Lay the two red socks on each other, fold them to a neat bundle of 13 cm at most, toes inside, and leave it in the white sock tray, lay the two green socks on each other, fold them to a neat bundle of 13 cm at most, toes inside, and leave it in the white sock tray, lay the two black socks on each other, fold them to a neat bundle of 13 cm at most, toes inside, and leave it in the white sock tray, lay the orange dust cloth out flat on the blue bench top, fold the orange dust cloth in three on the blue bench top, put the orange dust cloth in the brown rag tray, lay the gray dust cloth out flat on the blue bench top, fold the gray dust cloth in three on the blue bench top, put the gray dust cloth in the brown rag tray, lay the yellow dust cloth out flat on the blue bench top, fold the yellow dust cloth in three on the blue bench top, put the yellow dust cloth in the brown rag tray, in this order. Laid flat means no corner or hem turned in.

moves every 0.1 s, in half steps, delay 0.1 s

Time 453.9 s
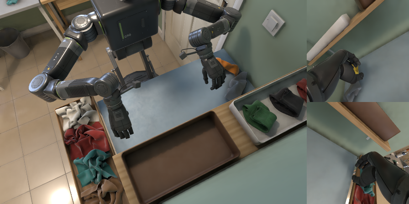C567 R467694307501600496532496405030t515524624i521569625m504569625r488570622l472572610e384670343 L560698358513597480449524583027t515474624i521432625m504432625r488432621l472430609e591683445

R500546502e501552492 L500546502e501564488
R500548502e501554490 L500548502e501568488
R500546502e503554490 L498546502e500568486
R500544502502500500500e503550490 L498544502e500564486
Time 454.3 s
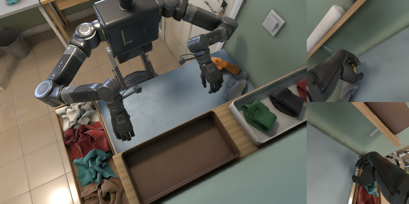C567 R467704307501600497532496405030t515524624i521569625m504569625r488570622l472572610e384680342 L560707359513597480449524583027t515474624i521432625m504432625r488432621l472430609e591696443

R500538502e503546490 L500540500e501558486
R498540502e501548490 L500540502502500500500e502560484
R498542502e501550490 L500542502e500564482
R500540502e501550488 L500540502500500500500e500566482
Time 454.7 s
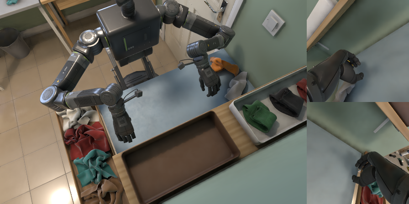C567 R467714307501600497532497405030t515524624i521569625m504569625r488570622l472572610e384693340 L560717358513597480449523583027t515474624i521432625m504432625r488432621l472430609e591711439

R500536504498500500500e503548488 L500536502e500566480
R500528504e503546486 L498530504e501564474
R498516504e503534488 L498518504e497552475
Re503518494 Le496532483
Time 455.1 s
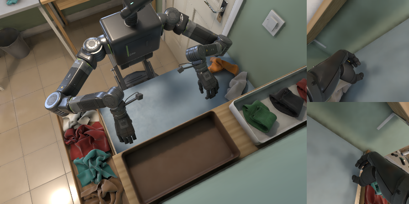C567 R467720307501600497532496405030t515524624i521569625m504569625r488570622l472572610e384700338 L560723359513597480449524583027t515474624i521432625m504432625r488432621l472430609e591721436

L500496504498500500500
R500498504
hold
L500502500
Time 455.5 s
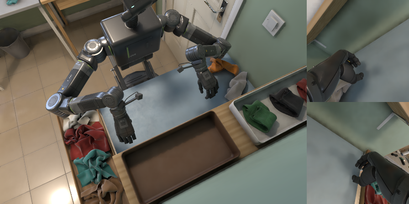C567 R467719307502600496532496405030t515524624i521569625m504569625r488570622l472572610e385702337 L560723359513597479449525583027t515474624i521432625m504432625r488432621l472430609e591725434

hold
B498499501
B490498504
B477495510
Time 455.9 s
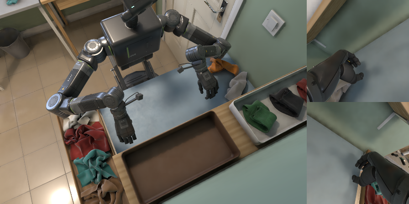C567 R467720308501600497533497406030t515524624i521569625m504569625r488570622l472572610e384702338 L560724360513597480449524582027t515474624i521432625m504432625r488432621l472430609e590725436

B465492515
B455489519
B447487522
B442485524
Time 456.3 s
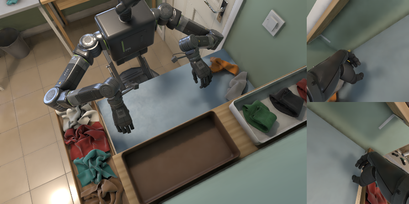C567 R462719324502600496538496408030t515524624i521569625m504569625r488570622l472572610e378702348 L552723381514597480444525579027t515474624i521432625m504432625r488432621l472430609e578725458

B439485526
B440485526
B443486524
B449487521
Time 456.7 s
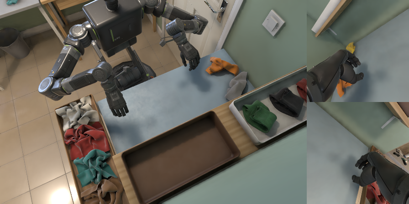C567 R455720342502600497544496410030t515524624i521569625m504569625r488570622l472572610e371702359 L540723405515597481439524575027t515474624i521432625m504432625r488432621l472430609e563725480

B458490518
B468492514
B480495509
R504502496 B491498504
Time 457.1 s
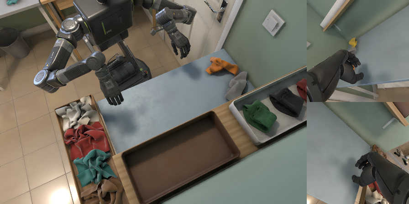C567 R448719355502600497549496413030t515524624i521569625m504569625r488570622l472572610e363702369 L530723423516597482435525572027t515474624i521432625m504432625r488432621l472430609e549725500

hold
hold
hold
hold
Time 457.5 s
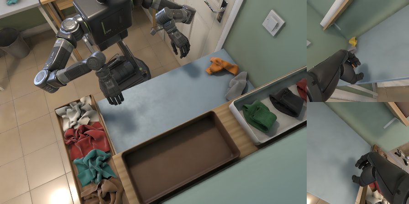C567 R449720355502600497549497413030t515524624i521569625m504569625r488570622l472572610e362702370 L531724423516597482435524572027t515474624i521432625m504432625r488432621l472430609e547725503

hold
L515498510t500506500i500494500m500494500r500493500l500493500
L537500516498502498500t500507500i500493500
L560504525494504495500
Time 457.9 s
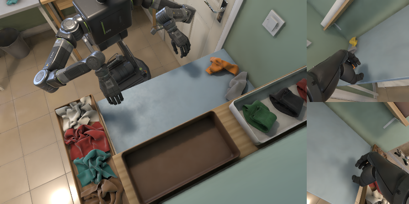C567 R448720355502600497549496413030t515524624i521569625m504569625r488570622l472572610e362702370 L532723424516597482435524572032t515477624i521430625m504429625r488429622l472427609e547725504

L571506532493504493500
L577510534493504493500
L575512536491504493500
L573514536491504493500
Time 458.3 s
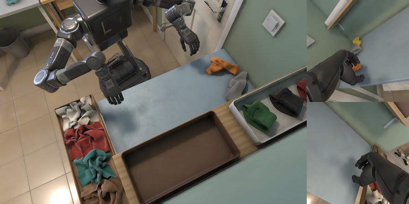C567 R448720356502600497549496413030t515524624i521569625m504569625r488570622l472572610e362702370 L546725429520595477438530573040t515481624i521425625m504426625r488425622l472423609e548725520

L569516536489504493500
L567520535489504491500
L566524537489504491500e481456599
L566532539487504489500e476450594
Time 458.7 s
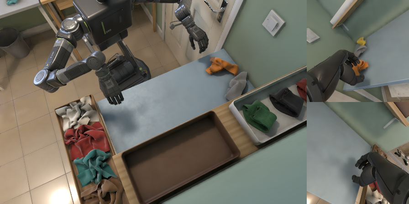C567 R448720356502600497549496413030t515524624i521569625m504569625r488570622l472572610e362702370 L562730437525592469443540572040t515481624i521425625m504426625r488425622l472423609e545719545

L562536539485504488500e475444584
L555540534485502488500e479442566
L547538529485502490500e483446546
L536532524489502493500
